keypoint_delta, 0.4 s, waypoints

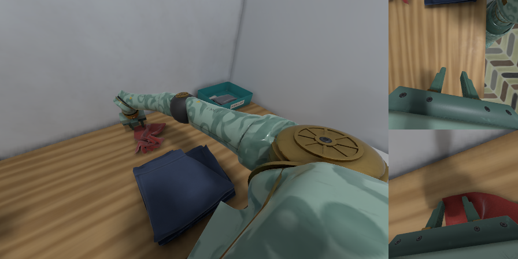R -312 465 542, -15 93 32, 90 0 43, 42. L -421 229 -17, 20 97 16, 30 9 -95, 35. Base. Head -52 42. Camera 1262, 0 67 74, 100 0 0

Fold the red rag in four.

R500504501507500502499499499 L500500501501500495498500504 B500500500
